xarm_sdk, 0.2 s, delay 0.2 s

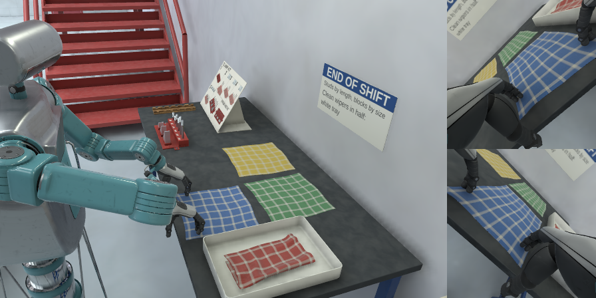R 447 -100 23, -6 0 -100, 100 0 -6, 83, tips 15 -2 125, 21 96 126, 4 96 126. L 462 110 23, -6 0 -100, -100 0 6, 83, tips 15 2 124, 22 -95 125, 4 -96 125. Base. Camera 267 -973 834, 30 82 -49, 94 -33 2
right.set_servo_cartesian([447.3, -100.4, 23.1, -176.7, -0.2, 89.8])
right.set_gripper_position(733)
right.move_thumb(15.3, -2.2, 124.6)
right.move_index(21.0, 95.5, 125.7)
right.move_middle(4.0, 95.5, 125.6)
left.set_servo_cartesian([461.9, 110.4, 22.9, 176.4, -0.3, -89.8])
left.set_gripper_position(732)
left.move_thumb(14.9, 2.1, 124.2)
left.move_index(21.6, -95.2, 125.3)
left.move_middle(4.0, -95.9, 125.3)
base.move(0.0, 0.0, 0.0)

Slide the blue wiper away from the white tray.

right.set_servo_cartesian([447.5, -100.7, 20.6, -176.7, -0.2, 89.7])
right.set_gripper_position(732)
right.move_thumb(15.4, -1.7, 124.6)
right.move_index(21.0, 95.4, 125.6)
right.move_middle(4.1, 95.3, 125.5)
left.set_servo_cartesian([461.8, 110.3, 20.5, 176.5, -0.3, -89.8])
left.set_gripper_position(729)
left.move_thumb(15.0, 1.5, 124.3)
left.move_index(21.5, -95.0, 125.2)
left.move_middle(4.4, -96.4, 125.3)
base.move(0.3, -0.1, 0.0)
